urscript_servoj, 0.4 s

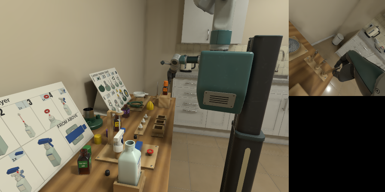R joints 79 102 -81 93 59 -68 63, 386 -661 155, 1 0 -100, 43 -90 0, 0, tips 15 36 124, 16 58 125, 7 45 63, -10 42 56, -22 42 51. Torso joints 651. Base. Camera 73 730 420, 35 -90 -27, -93 -37 3
servoj([1.3714, 1.7780, -1.4114, 1.6315, 1.0377, -1.1886, 1.1042])
rq_move(254)
set_thumb([0.015, 0.036, 0.124])
set_index([0.016, 0.058, 0.125])
set_middle([0.007, 0.045, 0.063])
set_ring([-0.010, 0.042, 0.056])
set_little([-0.022, 0.042, 0.051])
set_torso([0.651])
set_base([0.000, 0.000, 0.0000])

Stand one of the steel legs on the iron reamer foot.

servoj([1.4281, 1.7610, -1.2276, 1.7355, 1.1057, -1.3761, 0.9545])
rq_move(255)
set_thumb([0.016, 0.049, 0.120])
set_index([0.018, 0.046, 0.121])
set_middle([0.006, 0.045, 0.063])
set_ring([-0.011, 0.043, 0.056])
set_base([0.000, 0.000, 0.0001])
